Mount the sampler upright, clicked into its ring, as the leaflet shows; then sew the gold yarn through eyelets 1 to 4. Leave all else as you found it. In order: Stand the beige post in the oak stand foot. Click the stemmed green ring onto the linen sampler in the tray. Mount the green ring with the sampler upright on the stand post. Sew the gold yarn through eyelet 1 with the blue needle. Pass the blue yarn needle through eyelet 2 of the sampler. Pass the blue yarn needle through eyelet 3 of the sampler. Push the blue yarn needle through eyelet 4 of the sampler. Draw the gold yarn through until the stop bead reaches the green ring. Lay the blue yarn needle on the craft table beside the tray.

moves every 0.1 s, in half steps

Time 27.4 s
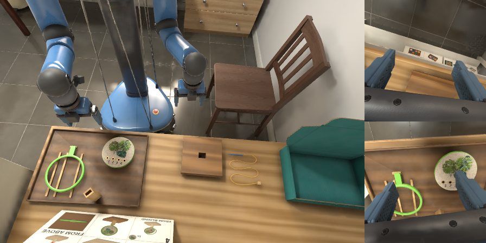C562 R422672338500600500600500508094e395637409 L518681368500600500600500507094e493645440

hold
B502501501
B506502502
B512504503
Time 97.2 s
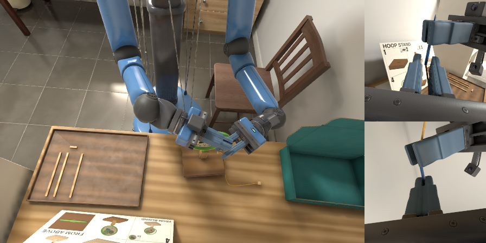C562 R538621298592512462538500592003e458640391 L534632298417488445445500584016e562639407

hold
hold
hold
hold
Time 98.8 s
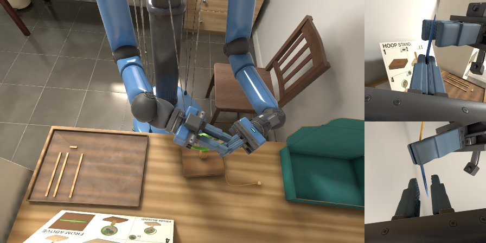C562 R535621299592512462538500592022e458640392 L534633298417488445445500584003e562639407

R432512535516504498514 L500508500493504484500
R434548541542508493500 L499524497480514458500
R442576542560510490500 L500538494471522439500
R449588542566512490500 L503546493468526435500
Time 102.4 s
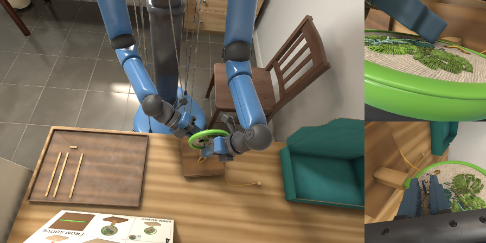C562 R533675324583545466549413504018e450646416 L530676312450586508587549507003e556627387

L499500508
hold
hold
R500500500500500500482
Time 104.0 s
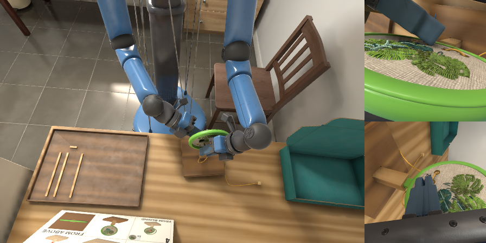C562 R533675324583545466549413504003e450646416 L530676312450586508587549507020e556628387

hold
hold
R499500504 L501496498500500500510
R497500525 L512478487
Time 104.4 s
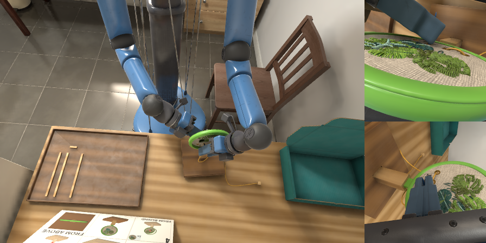C562 R533675325583545466549413504003e450646416 L531675312450586508587549507030e556628387

R497498546502500501500 L527458476497500501500
R494494552509504495500 L550444483491502507500
R489486549520510488500 L568438497481504514500
R479470541544520477500 L574434499467510523500
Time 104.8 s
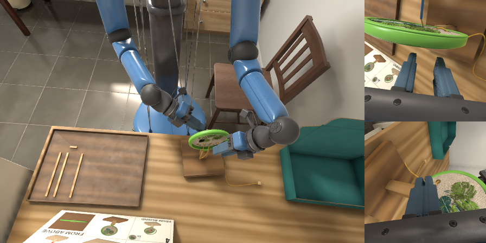C562 R530673336583544467543410490003e445646425 L543663309444583500583556499030e561626386

R473456535566528464500 L571432500455518532500
R468452530576532459500 L565436509449524536500
R467450530577532458500 L554444522445528536500
R467450530578530456500 L534458539439528534500
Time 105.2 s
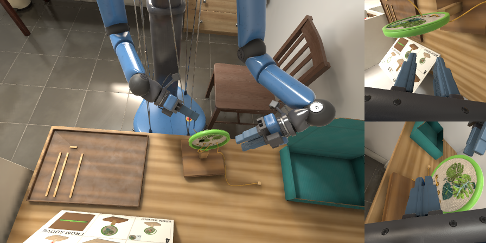C562 R524663342587538469513421440003e442645434 L555651311425565485565567465030e571630393

R466448532580526457500 L511472554438526531500
R465446533581524459500 L480490565435520528500
R468448532578522460500 L455504570433512527500
R470454527574520461500 L439516571436506526500
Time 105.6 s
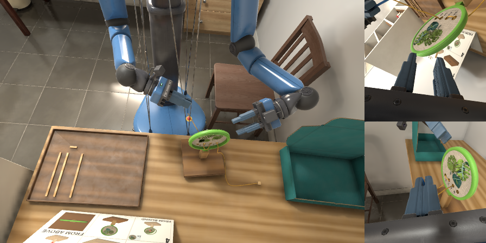C562 R516650349592526472477480405003e442644442 L551648326410532470543547423030e568639412

R476462516563516465500 L432522568437500522500
R493480495544510477500 L429526564439492519500
R507500477524504488500 L428528562440484515500
R508506480 L428530555443476514500
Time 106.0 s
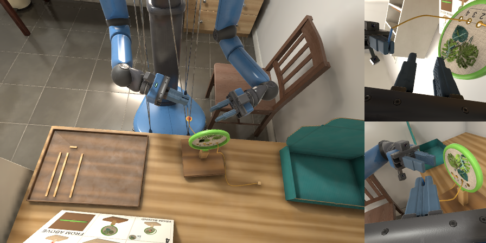C562 R514647348594520473470512405003e443644442 L535654340411503454546513412030e555646437

L429530554444472510500
L428530555453474509500
L433528555465478507500
L461518534480488503500
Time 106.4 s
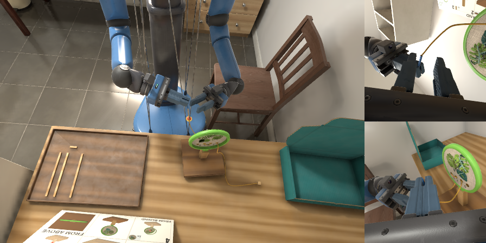C562 R514647348594520473470511405003e443644441 L520660352421481441561490422030e549644458

L487508510
hold
L501500496500500500500
hold
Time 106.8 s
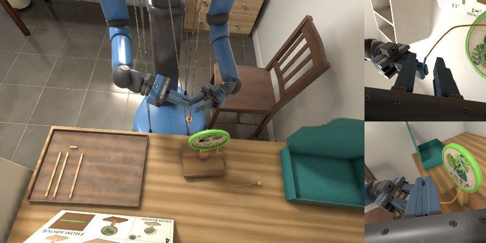C562 R515647347594520473470511405003e443644441 L519661352422480441562488422030e549644460

hold
hold
R501498503 L499498502
R501498503
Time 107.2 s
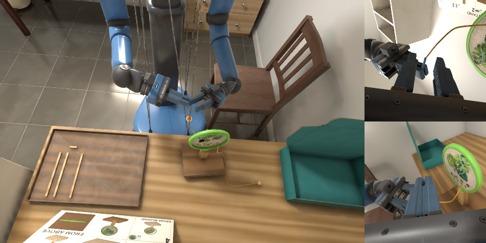C562 R515647348594520473470511405003e443644441 L519660352422480441562488422030e549644460

R499500502
hold
hold
hold
L488496493500500500486
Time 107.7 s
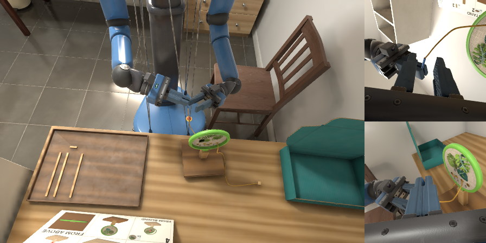C562 R514647348594520473470511405003e443644442 L519660352422480441562488422030e549644460

L476492484
L471490480
L475492481499500502500
L485494490
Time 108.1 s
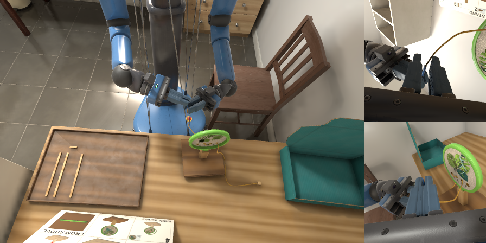C562 R514647348594520473470511405003e443644442 L513658348422479441562488422016e551645458

hold
hold
L502500501500500500484
hold
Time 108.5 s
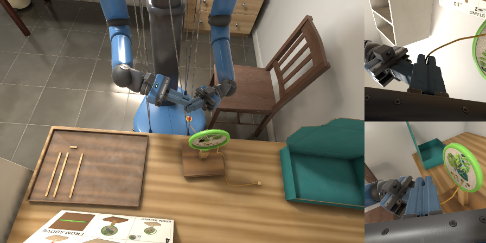C562 R514647348594520473470511405003e443644442 L513658348422479441562489422004e551645458

hold
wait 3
R500498500500500500519
hold
hold
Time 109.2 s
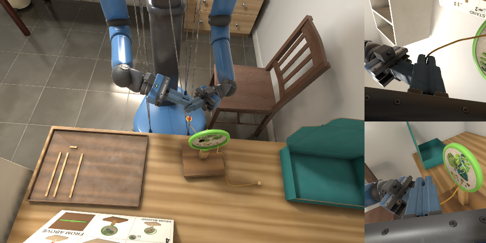C562 R514647348594521473470511405004e443644441 L513658348422479441562489422003e551645458

hold
hold
hold
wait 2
R483496506
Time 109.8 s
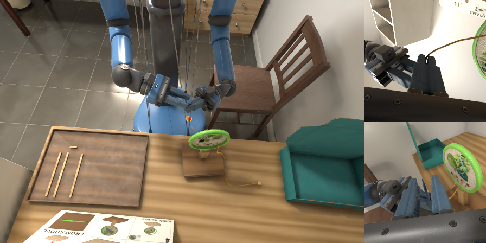C562 R514647348594521473470511405022e443644441 L513658348422479441562488422003e551645458

R449490514
R446494496484492509514 L501506498518504503500
R474510457454474523500 L506518496550514509500
R500524425434462532500 L510528491572518514500
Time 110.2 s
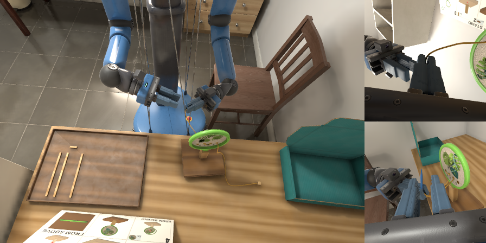C562 R506647346594524478479493403022e446645437 L514660348420487442558505419003e551645457

R509530407428456534500 L512532487579516512500
R513532404428454534500 L513530488581510513500
R511530408427452531500 L514530491582502511500
R509528413427448527500 L513528494581492509500
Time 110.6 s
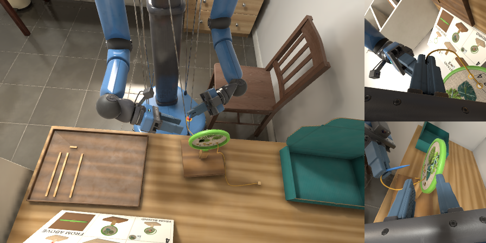C562 R508654325592538494519441421036e448645407 L517667345416513448549557434003e551645453

R509526418430446524500 L513526494579484508500
R516530429432442520500 L514524493576478509500
R528538447434438515500 L513524490571476507500
R544548466446442511500 L511520483556478505500
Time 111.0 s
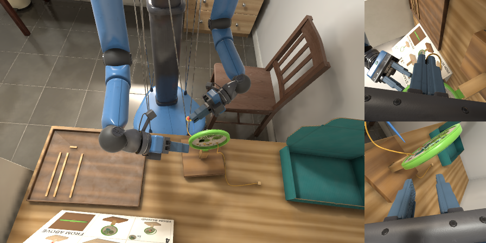C562 R513661309585552510552418477036e452636382 L520673343422537450551585484003e551646451

R560560479463454507500 L510514474538484502500
R562558497480472503500 L507506477521490502500
R548542519491490501500 L503502488508496501500
R530524527
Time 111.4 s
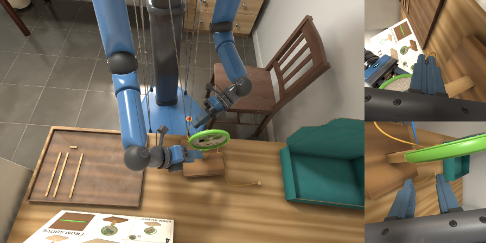C562 R525673308580556520557418505036e459631374 L521675338425546452550587505003e552646446

L499498504
R500500504
hold
hold
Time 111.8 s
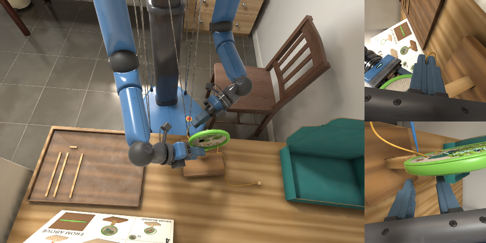C562 R526674310580556519557418505036e459632376 L521675339425546451550587505003e552646446

hold
R500500500
R501500498
L500500500
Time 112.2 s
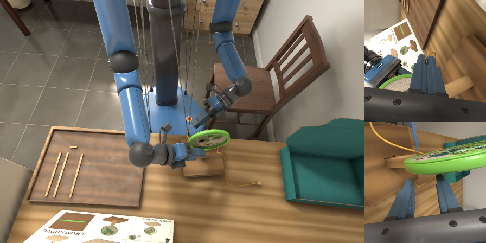C562 R527674310580556519557418505036e459632375 L521675339425545452550587505003e552646446

hold
hold
hold
R501500507497500501482 L501502496494502498500
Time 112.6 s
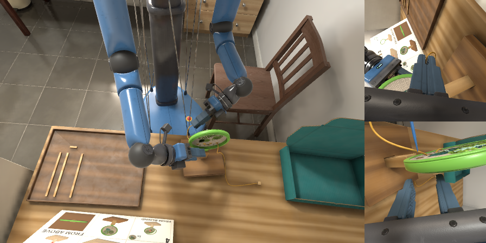C562 R527674310580557519557418505036e459632375 L521675339425545451550587504003e552646446

R505502515496500500500 L504502491490502498500
R506502517494500500500 L503500482
R505502515494500500500 L502500473
R503502508 L504498463
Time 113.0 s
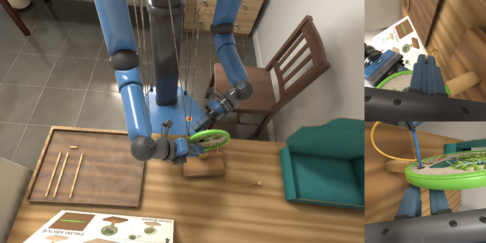C562 R528675313580557517557418509018e459634379 L522675334425544450550586500003e553646443

L505498455
R500500500 L504498452
L503498456
L501498475
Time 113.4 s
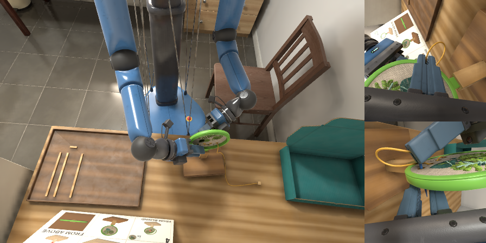C562 R528675313580557517557418509018e459635380 L523675325425544450550586500003e554646433

hold
hold
R499498502500500500482
hold
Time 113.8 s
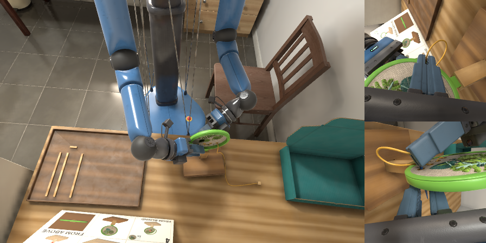C562 R528675313580557517557418509018e459635380 L523675324425544450550586500003e554645432

hold
hold
hold
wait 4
L500498500500500500517
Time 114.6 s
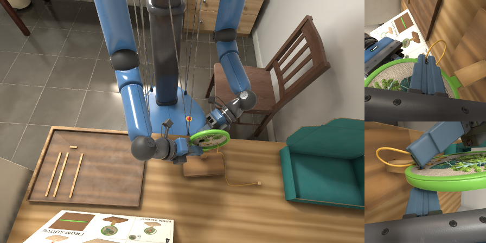C562 R528675313580557517557418508002e459635380 L523675324425544450550586500003e554645432

R500500500
hold
hold
L500500500
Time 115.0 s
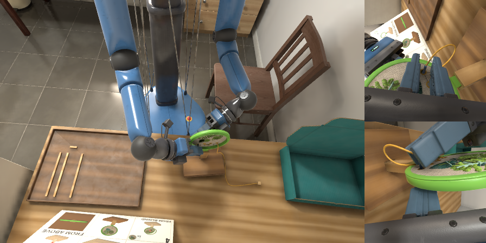C562 R528675313580557517557418508002e459635380 L523675324425544450550586500020e554645432

hold
hold
hold
R501498487 L511492511499502497532
R502498468 L527478530495504496500
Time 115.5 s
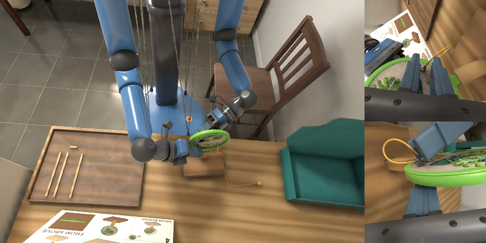C562 R528675311580557517557418509002e459634379 L525674326425545451552586499020e554646433

R503496456 L551468540477516487500
R500494452497502501500 L575466539451534472500
R492486456495508502500 L586466532434546461500
R480476464492514503500 L587466524429548457500
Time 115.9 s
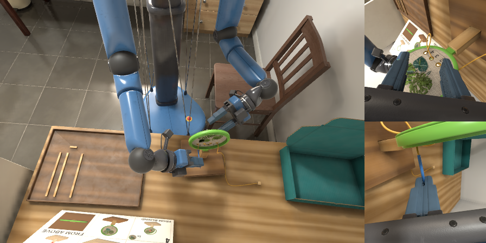C562 R527672301580558513558419508002e460629371 L541666334423544454563563455052e555646435

R471468471488516504500 L584466512428550458500
R469466475485518505500 L576464498428554460500
R469466475487518506500 L561466483434558465500
R470466473488518504500 L538470470447562470500
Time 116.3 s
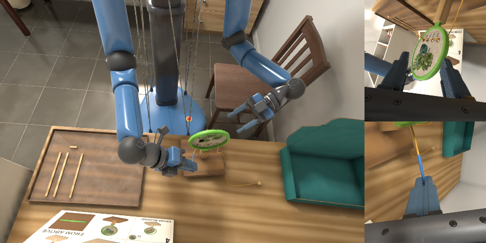C562 R520665295579562496562422508002e457632375 L556659333418545465544511411052e563644424

R468468472488518504500 L513472451467562480500
R468468472487518506500 L492470434488556487500
R468466472487518506500 L484474444499540491500
R468466472488518504500 L489486474501518496500
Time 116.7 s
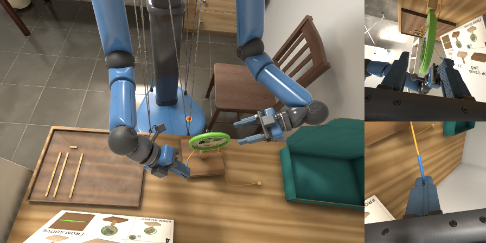C562 R513658288574563479566425507002e455634379 L555654321414550491510500400052e572633400

R474472483490514503500
R489484496 L500498504
hold
hold
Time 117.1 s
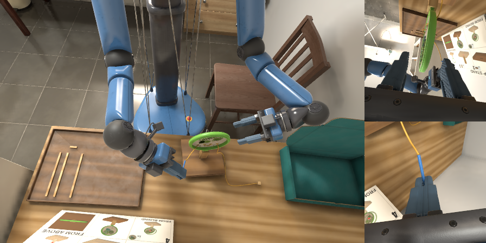C562 R511655287573563473567426506002e454635380 L555653321414550491510500400052e573632398

R501502498
hold
hold
R499500502 L499498502
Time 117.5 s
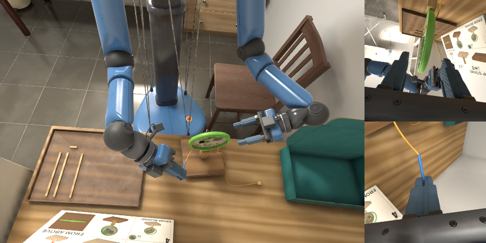C562 R511655287573563473567426506002e454635379 L555653321414550491510500401052e573633398

R499500502
hold
hold
hold
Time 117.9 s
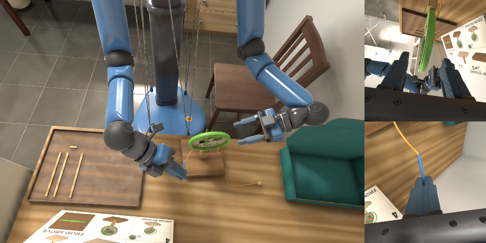C562 R511655287573563473567426506002e454635380 L555653321414550491510500401052e573633399

L481510499
L465520497
L458524496
L460522497
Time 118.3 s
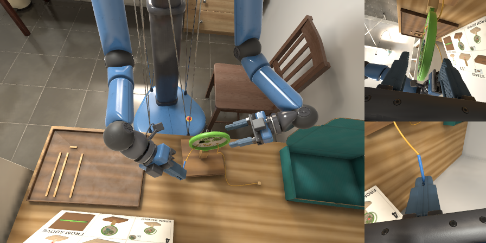C562 R510655287573563473567426506002e454635380 L548658320414550491510500400052e570634399

L475512499
L494504500
hold
hold
